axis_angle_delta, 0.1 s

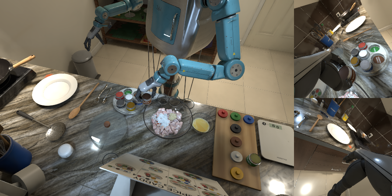R 382 -405 103, 0 0 -100, 100 0 0, 96, tips 15 -12 123, 21 106 124, 4 106 125. L 401 214 135, 0 0 -100, -93 36 0, 43, tips 15 -18 124, 24 -75 125, 6 -76 125. Base. Camera 728 645 796, -38 -50 -78, -79 61 -1

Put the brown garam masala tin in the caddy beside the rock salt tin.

right position: 0.0 0.0 0.0
left position: -0.9 -5.3 -0.4; rotation: -0.04 0.03 -1.00 9.5; gripper: 2.8; thumb: 0.1 -1.5 -0.3; index: -0.1 0.9 -0.2; middle: 0.0 0.8 -0.2
base: 0.0 0.0 0.0
